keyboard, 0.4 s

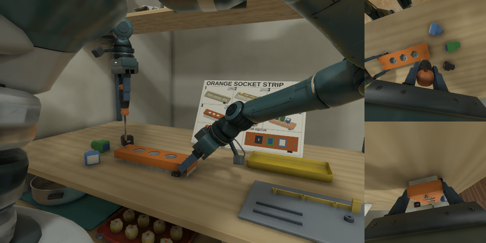R 22 250 614, -61 73 30, -45 -1 -89, 78. L -190 67 722, -2 100 -1, -56 0 83, 33. Base. Camera 281, 0 20 98, 100 -1 0

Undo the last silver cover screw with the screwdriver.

R> x10 L> d1 r1 s1 e49 x33
